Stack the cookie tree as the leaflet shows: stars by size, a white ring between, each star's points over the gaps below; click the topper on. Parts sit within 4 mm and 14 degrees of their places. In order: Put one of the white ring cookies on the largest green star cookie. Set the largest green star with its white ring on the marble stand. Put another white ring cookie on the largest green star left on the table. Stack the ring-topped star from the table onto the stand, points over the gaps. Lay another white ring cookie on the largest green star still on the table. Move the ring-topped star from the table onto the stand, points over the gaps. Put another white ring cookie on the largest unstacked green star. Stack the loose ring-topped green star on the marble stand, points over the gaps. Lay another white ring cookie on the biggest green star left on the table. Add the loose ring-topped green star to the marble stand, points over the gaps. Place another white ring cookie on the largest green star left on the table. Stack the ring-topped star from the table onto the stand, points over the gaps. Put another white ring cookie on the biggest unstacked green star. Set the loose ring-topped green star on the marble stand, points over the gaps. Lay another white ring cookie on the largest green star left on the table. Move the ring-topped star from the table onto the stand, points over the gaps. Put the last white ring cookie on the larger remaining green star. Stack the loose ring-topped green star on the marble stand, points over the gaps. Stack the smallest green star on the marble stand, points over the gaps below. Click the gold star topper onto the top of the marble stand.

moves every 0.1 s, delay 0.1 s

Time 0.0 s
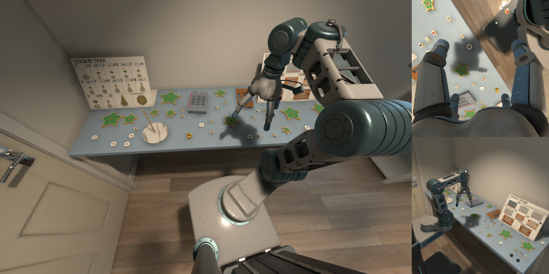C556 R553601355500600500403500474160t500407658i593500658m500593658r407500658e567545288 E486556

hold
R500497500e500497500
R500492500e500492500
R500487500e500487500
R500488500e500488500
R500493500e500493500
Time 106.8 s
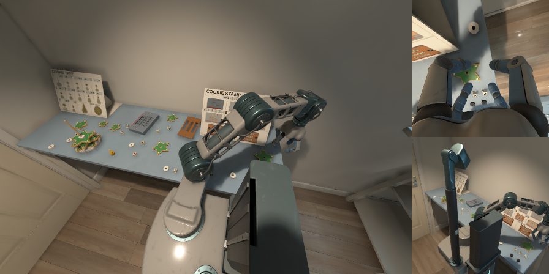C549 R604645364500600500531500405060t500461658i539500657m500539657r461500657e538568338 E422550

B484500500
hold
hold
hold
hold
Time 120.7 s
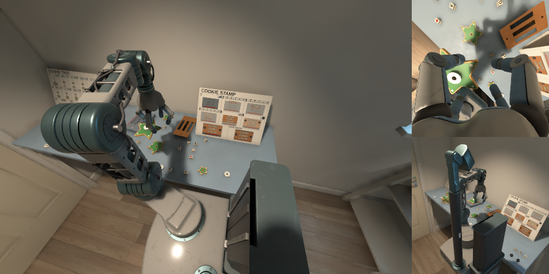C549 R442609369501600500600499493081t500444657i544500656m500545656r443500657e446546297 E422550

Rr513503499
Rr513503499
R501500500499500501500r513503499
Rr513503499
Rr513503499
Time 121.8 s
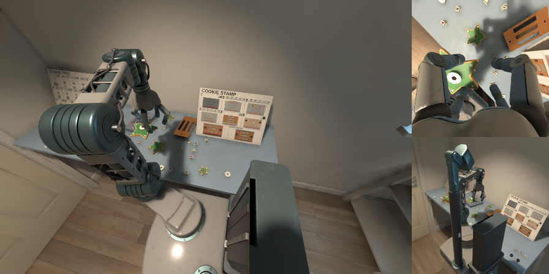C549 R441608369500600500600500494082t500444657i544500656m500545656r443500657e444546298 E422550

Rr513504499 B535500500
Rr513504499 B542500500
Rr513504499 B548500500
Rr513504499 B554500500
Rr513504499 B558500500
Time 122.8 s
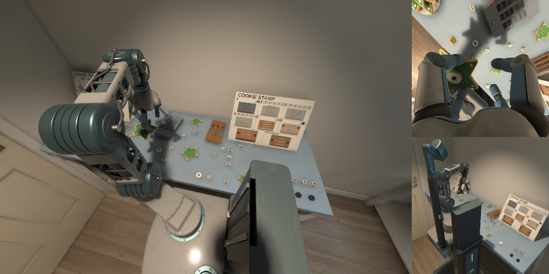C549 R441608369500600500600500494082t500444657i544500656m500545656r443500658e442546298 E422550

Rr513504498 B568500500
Rr513504499 B565500500
Rr513504499 B562500500
Rr513504499 B558500500
Rt500507500r513504499 B554500500
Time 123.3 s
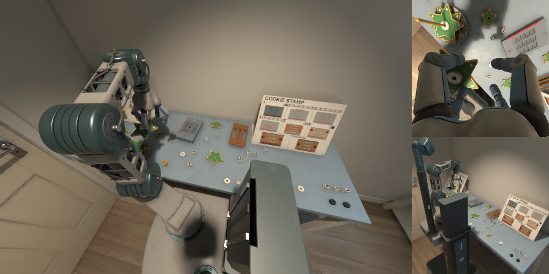C549 R441608369500600500600500494082t500444657i544500656m500545656r443500658e442546298 E422550

Rr513504499 B548500500
Rr513504498 B542500500
Rr513504498 B535500500
Rr513504498 B528500500
Rr512504498 B520500500
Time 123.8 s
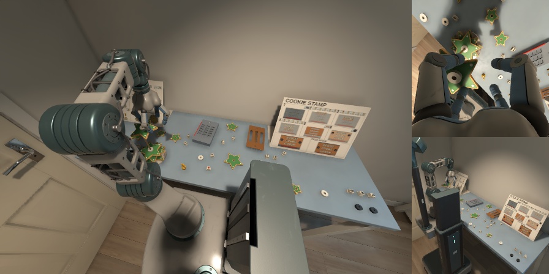C549 R441608369500600500600500494082t500443658i544500656m500545656r444500658e444546297 E422550

Rr512504498 B512500500
Rr512504499
Rr512504499
Rr512504499
Rr513504499
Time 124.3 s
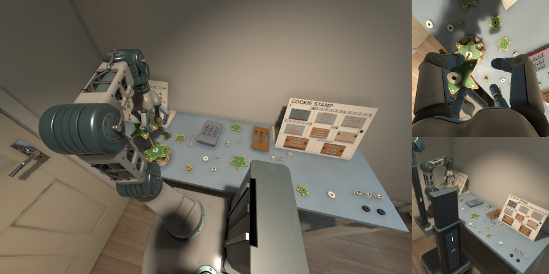C549 R441608369500600500600500494082t500443658i544500656m500545656r443500657e445546297 E422550

Rr513504499
Rr513504499
Rr513504498
Rr513504498
Rr513504498
Rr512504499
Rr512504499
R500504500r512504499
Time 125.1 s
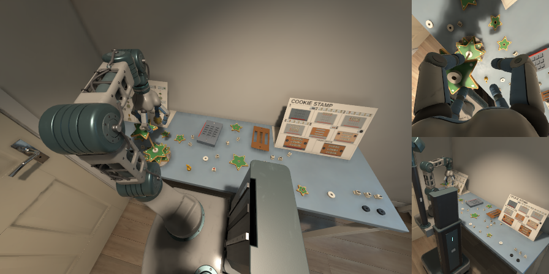C549 R441608369500600500600500494082t500443658i544500656m500545656r444500658e445546297 E422550

R502514501r512504499
R503520502r513504498
R503516502r513504498
R501507500r513504498
Rr512504499
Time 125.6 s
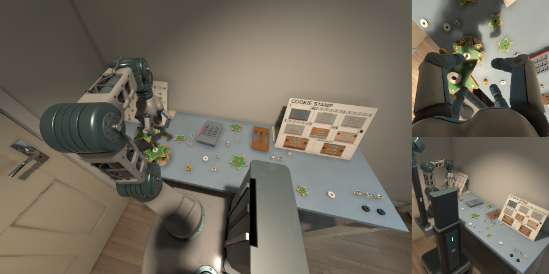C549 R442615369500600499600500494082t500443658i544500656m500545656r444500657e445546298 E422550

R500500500r512504499
Rr512504499
R500501500r512504499
R500504500r513504499
R500506500r513504499
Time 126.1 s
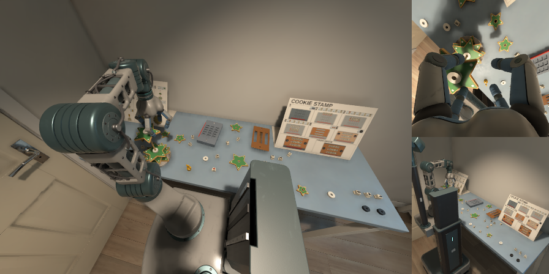C549 R442616370500600500600500494082t500443658i544500656m500545656r444500658e445546298 E422550

R500506500r513504498
R500505500r512504498
R500505500r512504498
R500504500r512504499
R500504500r512504499
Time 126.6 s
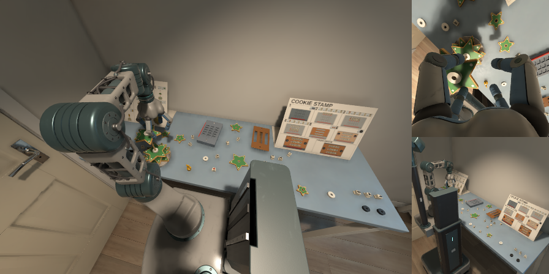C549 R442619370500600499600500494082t500443658i544500656m500545656r444500658e445546298 E422550

R500504500r512504499
R500505500r513504499
R500508500r513504499
R500515500r513504499
R500524500r512504499
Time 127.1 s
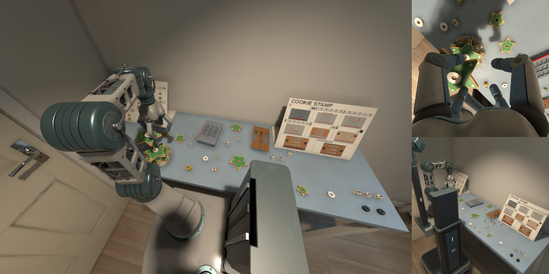C549 R442624370500600500600500494082t500443658i544500656m500545656r444500658e445546299 E422550

R500535500r512504498
R500542500r513504498
R501545500r513504498
R501540500500500501500r512504499
R500529500r512504499
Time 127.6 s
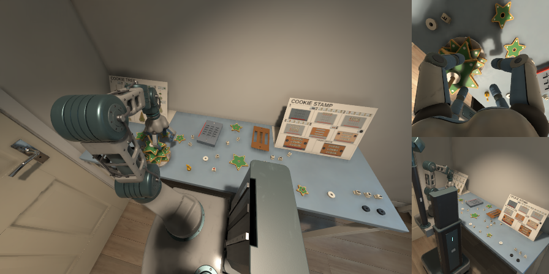C549 R442646370499600499600501494082t500443658i544500656m500545656r444500658e444546307 E422550

R500517500t500504499r507502499
R500507499t500501500r501500500
Rt500498500i502500500m500502500r498500500
Rt500496500i504500500m500504500r496500500
Rt500491500i515500501m500515501r492500500
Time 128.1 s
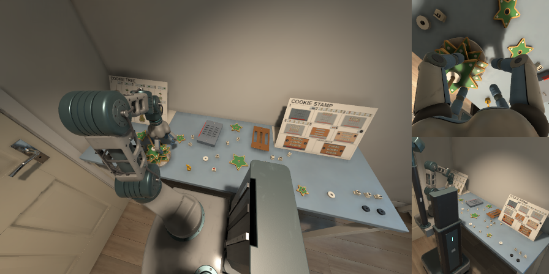C549 R442650369499600499600501494086t500441658i545500656m500546656r441500658e444546309 E422550

Rt500490500i517500501m500516501r491500500
Rt500497500i515500501m500514501r497500500
Rt500502500
hold
Ri502500500
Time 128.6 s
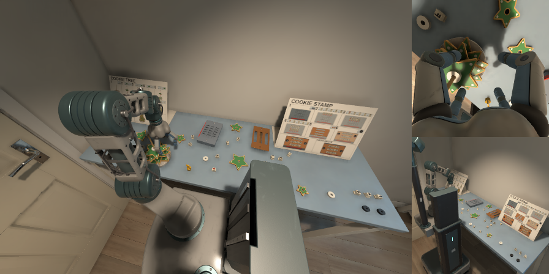C549 R442650369499600499600501494107t500436658i563500657m500562657r436500658e444546309 E422550

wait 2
R505493504501500499500t500496500i505500500m500505501r497500500
R513487509501499499500
R526486510500494499500t500497500i504500500m500504500
R539488509500488500500t500506500i493500500m500493500r506500500
R545492502500484500500t500511500i488500500m500489500r511500500
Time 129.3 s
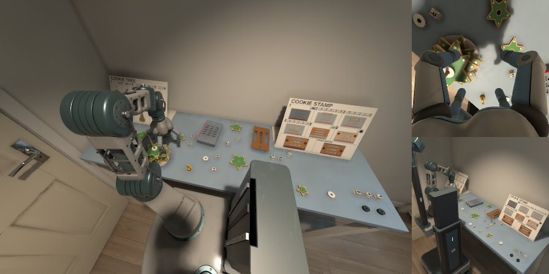C549 R450645373500600500600500500115t500433658i567500658m500567658r434500658e447546310 E422550

R547497493500483500500t500511500i488500500m500488500r511500500
R545499488500482500500t500511500i488500500m500488500r511500500
R543500486500482499500t500512500i488500500m500488500r512500500
R541500486499481499500t500512500i488500500m500488500r512500500
R539499486499481499500t500512500i488500500m500488500r512500500
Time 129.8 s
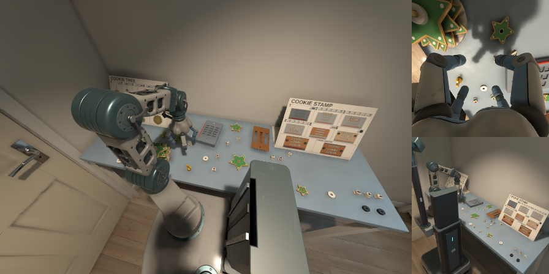C549 R474644369500600501594500533080t500451658i550500658m500550658r450500658e452546309 E422550

R538499486500482500500t500503499i496500499m500495499r504500499
R538500485500482500500t500506499i491500498m500490498r510500498
R538500485499481499500t500502499i498500499m500497499r503500499
R537500485499481499500t500506499i493500499m500493499r507500499
R536500483500482500500t500499501i502500501m500501501r499500501
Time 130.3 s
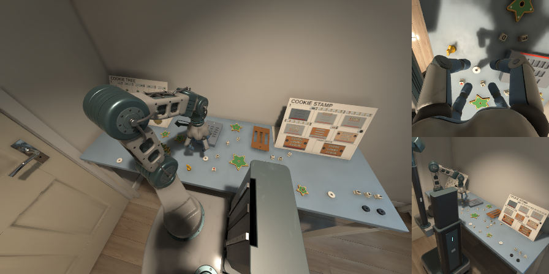C549 R494643362500600500579500561059t500460657i539500656m500538657r461500657e455546310 E422550

R537500482500482500500t500502500i497500500m500497500r503500500
R537500481499481499500t500499501i502500501m500503501r498500501
R538500480499481499500
R539500479500481500500
R540501478500481500500r499500500
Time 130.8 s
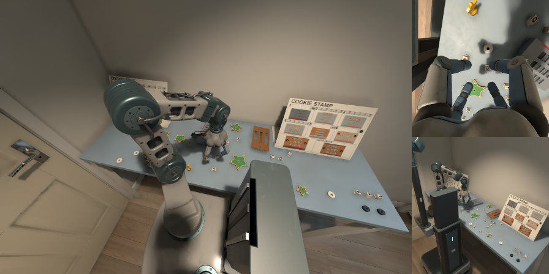C549 R516644351500600500550500587059t500461658i539500657m500539657r461500657e464546316 E422550

R541501476500482499500
R542502473500483499500
R543503471499487499500
R544505471499492500500
R543510471
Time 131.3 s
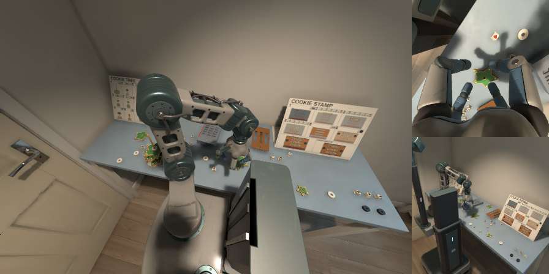C549 R539645336500600500523500597060t500461658i539500657m500539658r460500657e480546321 E422550

R541516471
R535524473500500499500
R529531477
R519530485
R509525492
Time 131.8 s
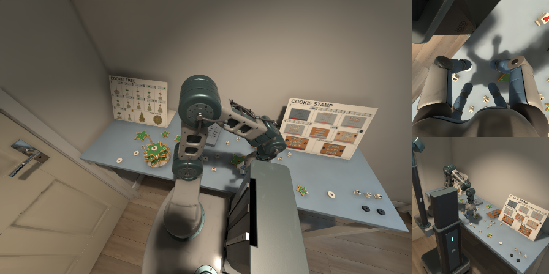C549 R559657322499600500521500598060t500461658i539500657m500539658r460500657e503548320 E422550

R502514498
hold
hold
hold
R499508501
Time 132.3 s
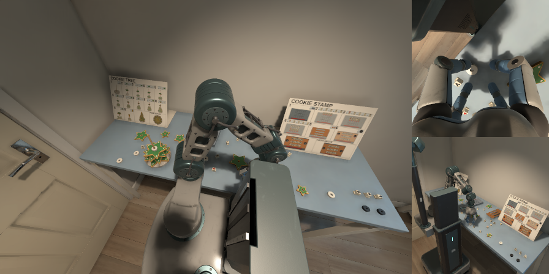C549 R560662321500600500521500598060t500461658i539500657m500539658r460500657e506549320 E422550

R499516502
R500515502
R500511501t500504500i496500500m500496500r504500500
R499508500t500504499i495500499m500495499r505500499
R500506500t500503500i496500500m500496500r504500500
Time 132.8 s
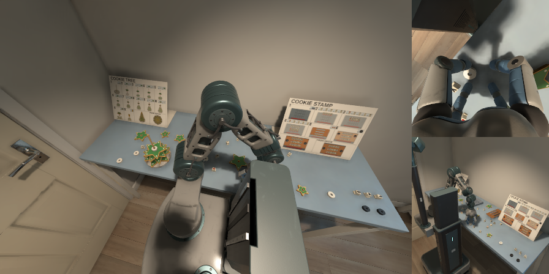C549 R560668322500600500521500598056t500462658i538500657m500538658r462500657e511551321 E422550

R500504500t500503499i496500499m500496499r504500499
Rt500506499i493500498m500492498r508500498
Ri493500498m500491498
Rt500505499
Rt500505499i496500499m500495499r504500499
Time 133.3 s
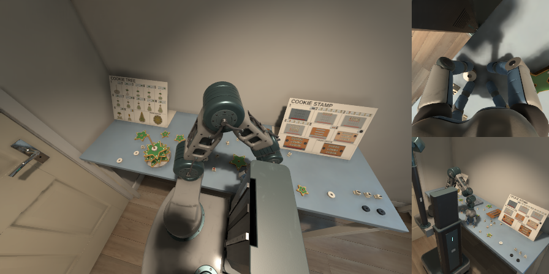C549 R560669322500600500522500598043t500467656i530500655m500530656r470500656e511551321 E422550

hold
hold
Rt500504499i498500499m500498499r504500499
Ri498500500
R500500502i499500500m500499500r503500499
R499498502t500503500i501500501m500501501r501500500
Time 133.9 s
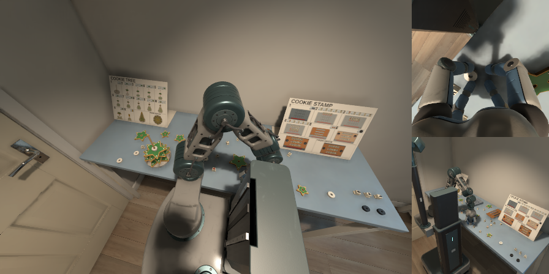C549 R560669322500600499521501598037t500469656i526500655m500525654r471500655e511551321 E422550

R499491501500501500500t500502500
R499482501500503500500r502500500
R499476508500507500500
R496474518500513500500t500501500
R493476526500518500500
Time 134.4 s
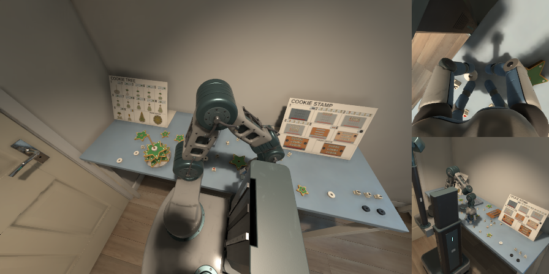C549 R559661325500600500529500596037t500470656i527500655m500526655r471500656e503549322 E422550

R492482530501519500500
R493489531501519500500
R492494532500518500500
R492497532500518500500
R491500533500519500500r502501500
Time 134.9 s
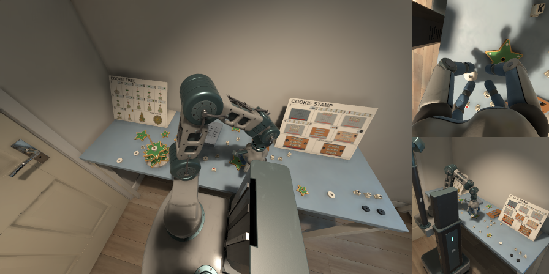C549 R555654341500600500560500580037t500470657i527500655m500526655r471500656e497548326 E422550

R492506533501519500500r502501500
R492513534501518500500r503501500
R493518528501515500500r503501499
R496520517500510500500r503501499
R498516507500505500500r503501499
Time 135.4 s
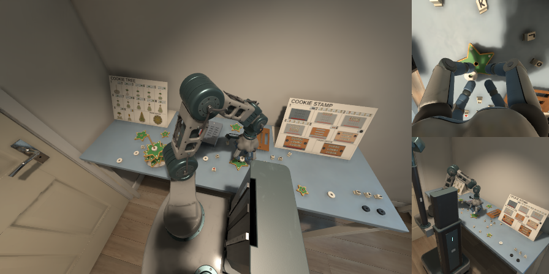C549 R551660357500600500582500557037t500470657i527500655m500526655r471500657e500551332 E422550

R499508502r502501499
Rr502501499
Rr502501499
Rr503501499
R500502500r503501499
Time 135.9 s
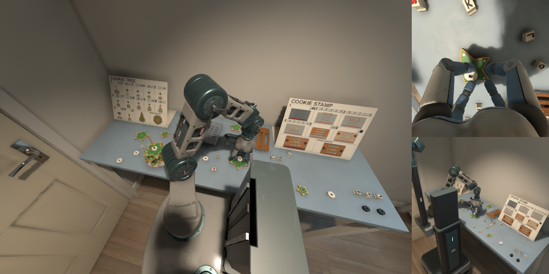C549 R550663359500600500584500555037t500470657i527500655m500526655r471500656e501552333 E422550

R499506500r503501499
R499509500r503501499
R500508500r503501499
R500505500r503501499
R500502500r503502499
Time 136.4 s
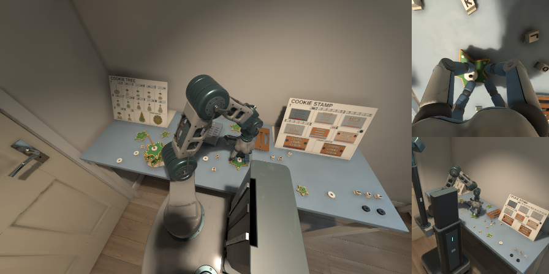C549 R550666359500600500584500555037t500470657i527500655m500526655r472500656e503553334 E422550

Rt500501500r501501499
Rt500501500r499500500
Rt500498500i502500500m500502500r498500500
Rt500495500i505500500m500505500r496500500
Rr496500500
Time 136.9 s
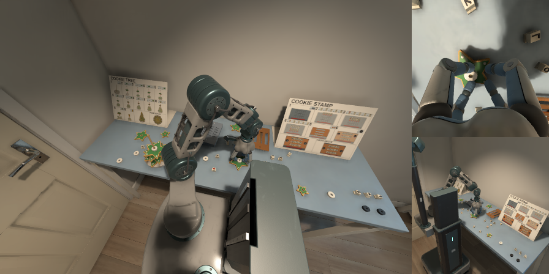C549 R550667359500600500584500555039t500469657i528500655m500527655r470500657e503553334 E422550

Rm500504500r496500500
Rt500498500i504500501m500504501r497500500
Ri504500502m500505502r497500501
Ri504500502
Rt500499501i503500501m500503501
hold
Rm500501500r499500500
Rm500501500
R500498500t500488499i512500500m500512500r488500500
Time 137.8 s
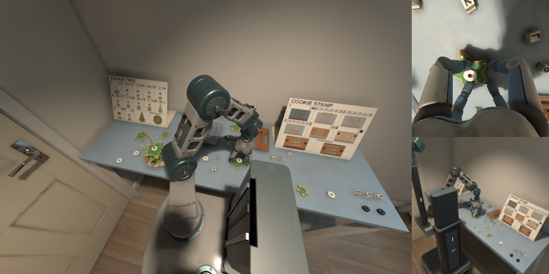C549 R550667359500600500584500555054t500463658i536500657m500536657r464500657e503553334 E422550

R500494500t500476499i524500500m500524500r476500500
R500489500t500477500i524500500m500524500r477500500
R500486501
R500483503
R501480505r497500500
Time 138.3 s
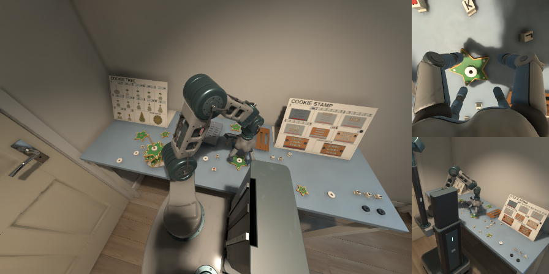C549 R550660359500600500584500555103t500439658i561500657m500561657r440500658e499551333 E422550

R501485508
R502497512
R502506513
R502508510500499500500
R501509506
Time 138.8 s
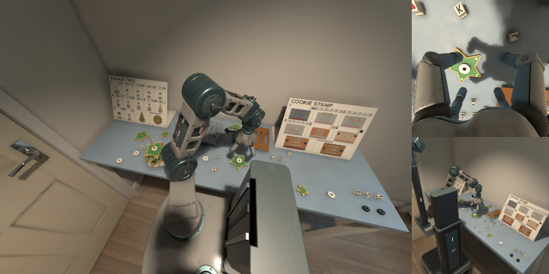C549 R551659365500600499583500555104t500439658i561500657m500561657r439500658e500552335 E422550

R501511503
R501509501
R500504500
hold
hold
